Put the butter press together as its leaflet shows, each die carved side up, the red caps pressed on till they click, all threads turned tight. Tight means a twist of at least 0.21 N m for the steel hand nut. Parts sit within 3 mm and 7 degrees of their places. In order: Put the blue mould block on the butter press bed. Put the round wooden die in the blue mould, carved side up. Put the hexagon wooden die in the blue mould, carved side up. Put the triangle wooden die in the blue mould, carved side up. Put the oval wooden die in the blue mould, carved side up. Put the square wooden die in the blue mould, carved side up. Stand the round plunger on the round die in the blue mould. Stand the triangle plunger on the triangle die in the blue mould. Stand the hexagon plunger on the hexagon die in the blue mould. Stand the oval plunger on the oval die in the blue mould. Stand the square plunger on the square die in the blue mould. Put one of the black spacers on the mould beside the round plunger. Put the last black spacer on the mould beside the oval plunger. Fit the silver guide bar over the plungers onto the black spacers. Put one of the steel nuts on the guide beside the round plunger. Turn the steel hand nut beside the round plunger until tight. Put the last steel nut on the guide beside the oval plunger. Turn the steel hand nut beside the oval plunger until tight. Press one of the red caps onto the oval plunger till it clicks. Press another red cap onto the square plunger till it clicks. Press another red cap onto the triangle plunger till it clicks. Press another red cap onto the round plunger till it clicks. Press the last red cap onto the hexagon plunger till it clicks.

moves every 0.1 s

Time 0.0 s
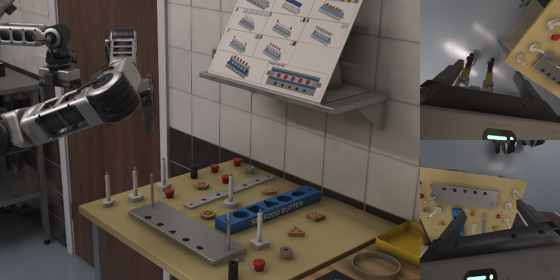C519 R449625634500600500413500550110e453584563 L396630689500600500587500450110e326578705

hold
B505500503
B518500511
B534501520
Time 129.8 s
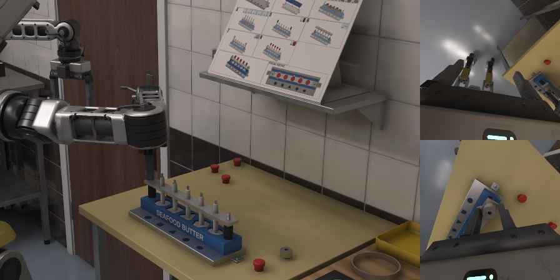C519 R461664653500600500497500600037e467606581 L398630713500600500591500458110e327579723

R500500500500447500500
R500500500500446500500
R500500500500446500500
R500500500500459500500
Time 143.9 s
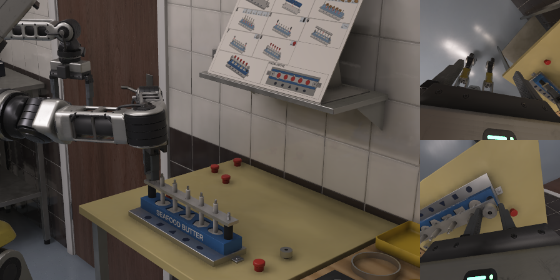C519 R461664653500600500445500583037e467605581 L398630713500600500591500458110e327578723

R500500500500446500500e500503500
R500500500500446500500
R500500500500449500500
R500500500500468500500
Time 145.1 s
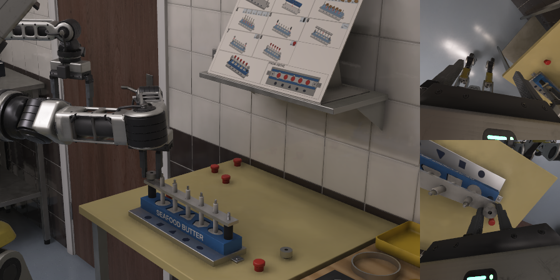C519 R461664653500600500403500525029e467606581 L398630713500600500591500458110e327579723

R500500500500543500500
R500500500500553500500
R500500500500554500500
R500500500500554500500
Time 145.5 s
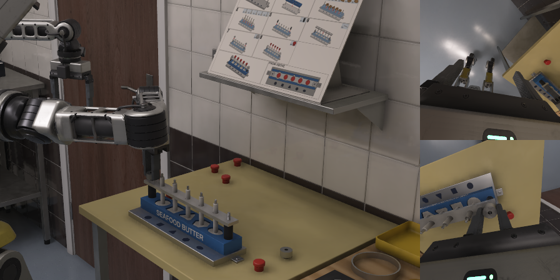C519 R461664653500600500448500586029e467606581 L398630713500600500591500458110e327579723

R500500500500554500500
R499500500500554500500
R499500500500554500500
R499500500500554500500
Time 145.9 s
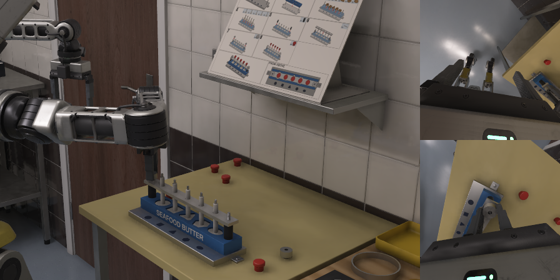C519 R461664653500600499527500596029e467606581 L398630713500600500591500458110e327579723

R499500500501554500500
R499500500501554500500e500504500
R499500501500554500500
R500500501500554500500
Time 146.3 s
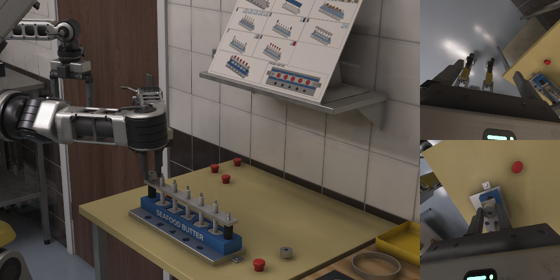C519 R461664653500600500588500547029e467607581 L399630713500600500591500458110e327579723

R500500501501555500500
R500500501501555500500
R500500501500554500500
R500500501500554500500
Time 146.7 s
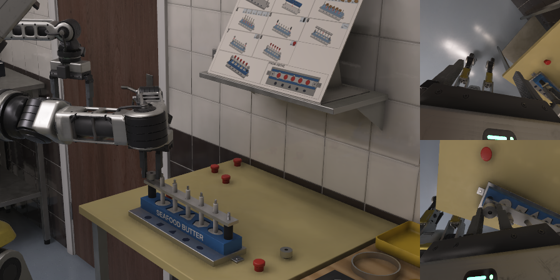C519 R461664653500600500597500478029e467606581 L398630713500600500591500458110e327579723

R500500501500554500500
R500500501501554500500
R500500501501554500500
R500500501500554500500
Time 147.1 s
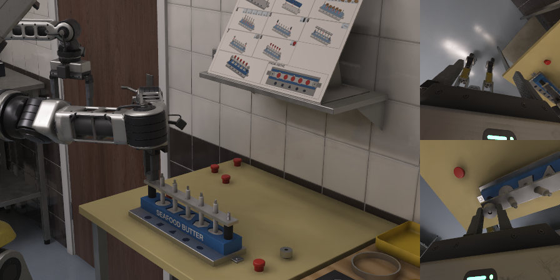C519 R461664653500600500542500409029e467606581 L398630713500600500591500458110e327579723

R500500501500555500500
R500500501500555500500
R500500500500554500500
R500500500500554500500
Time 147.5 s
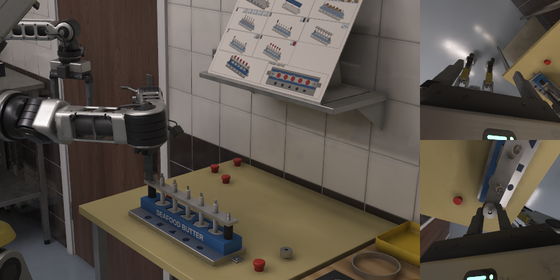C519 R461664653500600500462500407029e467605581 L398630713500600500591500458110e327579723

R500500500500554500500
R500500500500554500500
R500500500500551500500
R500500500500532500500
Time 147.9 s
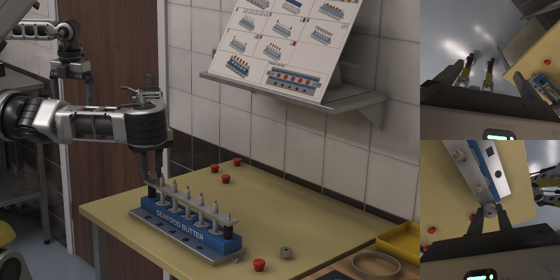C519 R461664653500600500409500458029e467605581 L398630713500600500591500458110e327579723

hold
hold
R500500500500500500500
R500500500500500500510
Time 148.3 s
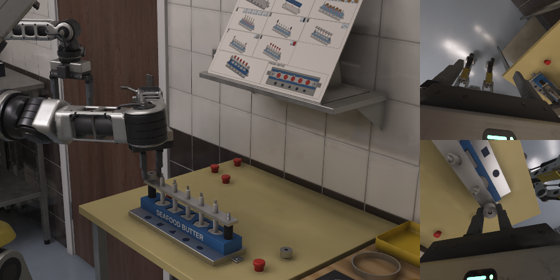C519 R461664653500600500408500462029e467605581 L398630713500600500591500458110e327579723

R500500500500500500508
hold
hold
R500500500500496500500
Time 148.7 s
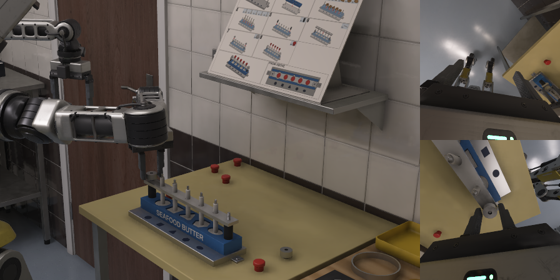C519 R461664653500600500408500461037e467605581 L398630713500600500591500458110e327579723

R500500500500478500500
R500500500500458500500e500502498
R500500500500448500500
R500500500500447500500
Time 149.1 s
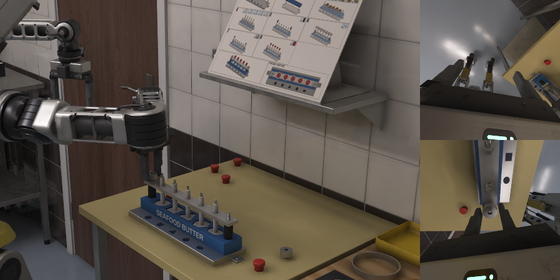C519 R461664653500600500440500420037e467606581 L398631713500600500591500458110e327579723

R500500500500447500500
R500500500500446500500
R500500500500446500500
R500500500500447500500
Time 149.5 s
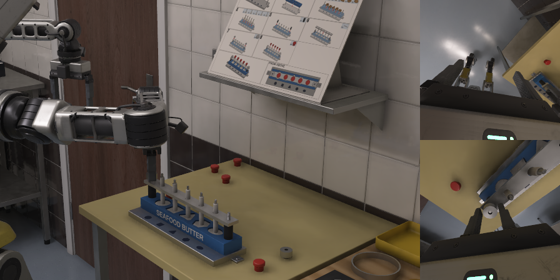C519 R461664653500600500525500403037e467605581 L398630713500600500591500458110e327579723

R500500500500447500500
R500500500500446500500
R500500500500446500500
R500500500501447500500
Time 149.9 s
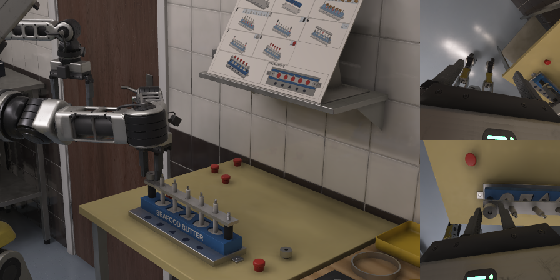C519 R461664653500600500587500451037e467605581 L398630713500600500591500458110e327579723

R500500500501447500500e500504500
R500500500500446500500
R500500501500446500500
R500500500500447500500
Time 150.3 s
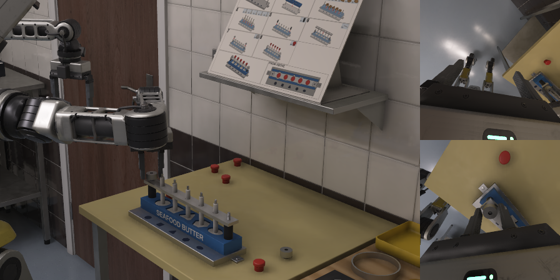C519 R461664653500600500598500519037e467606581 L398630713500600500591500458110e327578723

R500500500500447500500
R500500499500446499500
R500500500500446499500
R500500500500447500500
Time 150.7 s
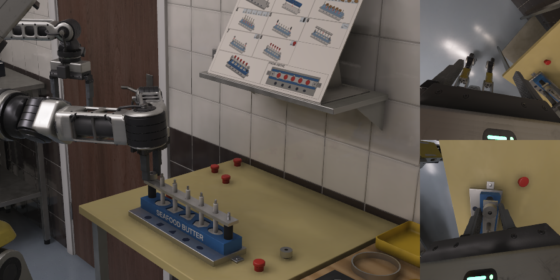C519 R461664653500600500554500584037e467606581 L398630713500600500591500458110e327578723

R500500500499447500500
R500500500500446500500
R500500500500446500500
R500500500500447500500
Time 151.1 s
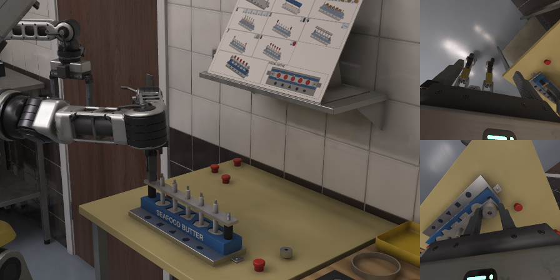C519 R461664653500600500467500594037e467606581 L398630713500600500591500458110e327578723

R500500500500447500500
R500500500500450500500
R500500500500468500500
hold
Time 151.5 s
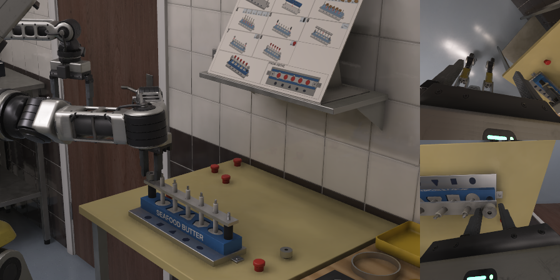C519 R461664653500600500421500561037e466606581 L398630713500600500591500458110e327578723

hold
R500500500499500500464
hold
R500500500
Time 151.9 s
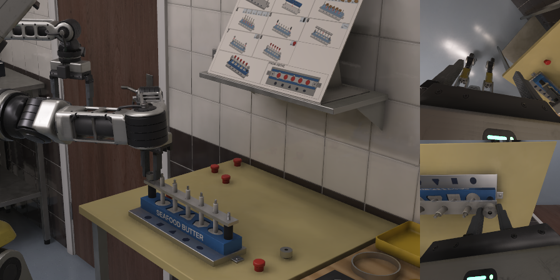C519 R461664653500600500420500561029e467606581 L398630713500600500591500458110e327578723

hold
R500500500500504500500
R500500500500523500500
R500500500500543500500
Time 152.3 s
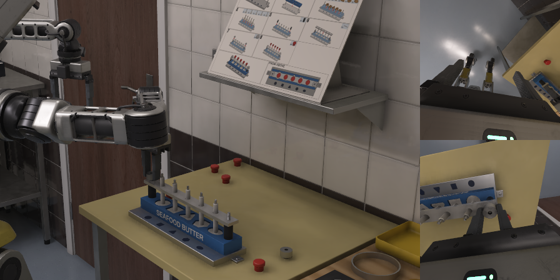C519 R461664653500600500437500577029e467606581 L398630713500600500591500458110e327578723

R500500500500553500500
R500500500500555500500
R500500500500555500500
R500500500500554500500e500502500
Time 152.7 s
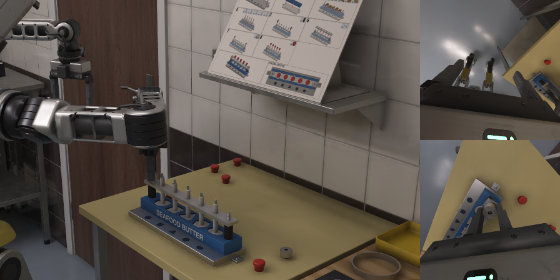C519 R461664653500600500503500600029e467605581 L398630713500600500591500458110e327578723

R500500500500554500500
R500500500500555500500
R500500500500555500500
R500500500500555500500
